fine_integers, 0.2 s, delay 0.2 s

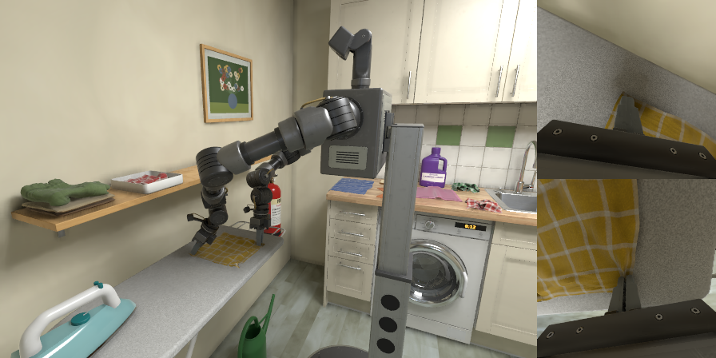R 425 69 894, 0 12 -99, 2 -99 -12, 2. L 627 261 896, 53 14 -84, 25 -97 0, 0. Base. Camera -136 1072 1451, 44 -87 -23, -89 -45 -1
42467,6924,89405,-30192,-250,18,183,62670,26063,89588,-29196,-3736,-8642,0,0,0,0

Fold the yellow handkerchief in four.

42514,6966,89369,-30191,-249,26,0,60243,26198,92948,-29728,-3137,-7398,1200,-13,0,1
